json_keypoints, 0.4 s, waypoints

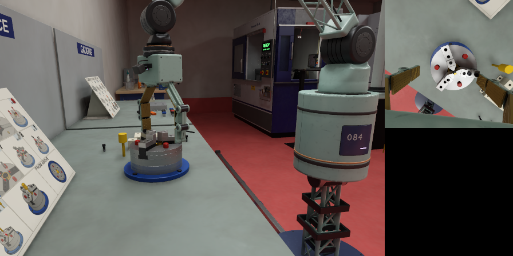R 201 -731 108, 0 0 -100, -86 -51 0, 176. Camera 978 -755 307, -96 15 -22, 15 99 -1
{"arm": {"points": [200.6, -730.6, 228.3, 285.5, -681.4, 108.4, 116.7, -780.9, 108.2]}}

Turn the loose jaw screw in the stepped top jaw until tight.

{"arm": {"points": [201.6, -731.2, 228.4, 286.6, -681.8, 108.6, 117.1, -780.2, 108.1]}}
